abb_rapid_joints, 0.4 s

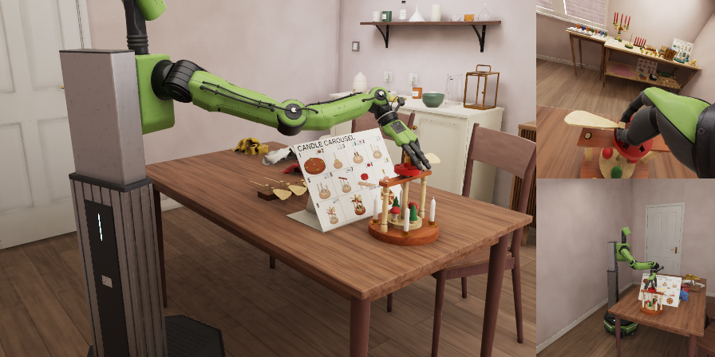R joints 46 55 44 -85 93, 443 -758 233, 26 -17 -95, -59 -81 -2, 54, tips 19 38 124, 22 60 125, 4 153 102, -18 144 98. Torso joints 698. Base. Camera -1091 -1284 672, 78 55 -30, 57 -82 -2
MoveAbsJ [45.9,55.3,43.9,-85.1,92.6], vmax, fine, tool0;
g_MoveTo 53.8;
Set_thumb [19.1,37.7,124.3];
Set_index [21.8,59.8,125.2];
Set_middle [4.4,153.2,101.8];
Set_ring [-17.8,144.4,97.8];
Set_torso [698.1];
Set_base [0.0,0.0,0.0];

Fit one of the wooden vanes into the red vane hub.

MoveAbsJ [44.6,55.2,44.6,-85.2,96.6], vmax, fine, tool0;
g_MoveTo 41.2;
Set_thumb [29.0,43.9,122.5];
Set_index [20.7,50.0,121.7];
Set_middle [4.4,153.7,101.4];
Set_ring [-17.6,144.9,98.0];
